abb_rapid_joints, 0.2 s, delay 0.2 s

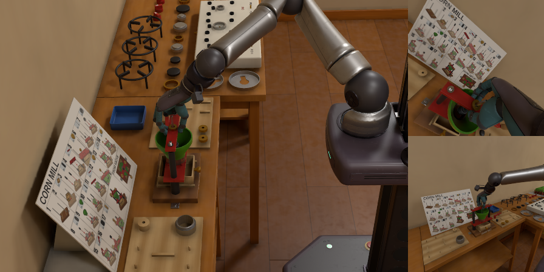R joints 53 63 89 105 -97 62 62, 589 26 194, 0 0 -100, 100 -3 0, 23, tips 15 27 124, 24 65 125, 6 65 125, -10 41 58, -21 39 56. Torso joints 676. Base. Camera 390 1398 1279, 6 -78 -63, -100 -4 -5
MoveAbsJ [52.9,63.5,88.9,104.8,-97.3,61.7,62.3], vmax, fine, tool0;
g_MoveTo 22.9;
Set_thumb [14.9,27.1,124.0];
Set_index [23.9,64.7,125.1];
Set_middle [5.8,65.3,125.2];
Set_ring [-9.5,41.0,57.6];
Set_little [-20.7,38.7,55.6];
Set_torso [675.5];
Set_base [0.0,0.0,0.0];

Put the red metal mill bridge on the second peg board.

MoveAbsJ [53.9,60.3,94.3,101.5,-90.9,65.6,57.6], vmax, fine, tool0;
g_MoveTo 7.9;
Set_thumb [16.8,45.0,118.5];
Set_index [22.5,56.5,122.6];
Set_middle [6.1,56.8,121.6];
Set_ring [-9.6,41.1,57.2];
Set_little [-20.1,38.8,56.0];
Set_torso [674.6];
Set_base [-0.1,0.1,0.0];
